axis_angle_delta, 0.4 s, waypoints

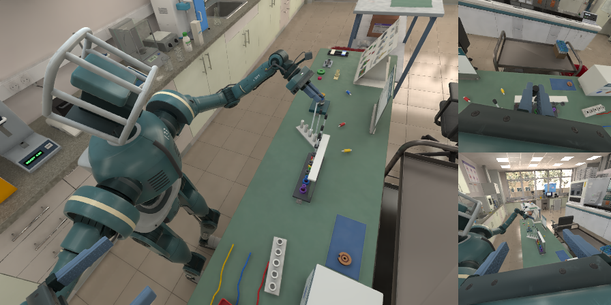R 308 -332 602, 38 92 -10, 92 -36 15, 110. L 578 403 382, 79 -33 -52, -38 -92 0, 10. Base. Camera 512 -354 924, -27 60 -75, 95 28 -12

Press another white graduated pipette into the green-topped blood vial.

right position: 0.0 0.0 0.0
left position: 2.2 -9.5 -0.1; rotation: -0.01 0.01 -1.00 10.1; gripper: 0.0
base: 0.0 0.0 0.0
